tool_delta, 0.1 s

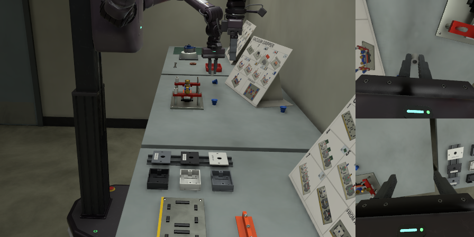R 193 235 1240, 0 100 0, -12 0 -99, 79. L 186 433 1812, 1 100 0, -99 1 -11, 14. Base. Camera 1390, 1 36 93, 100 -2 0

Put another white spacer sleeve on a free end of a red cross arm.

R500500500500500500500 L530538483499500498495 B500500500
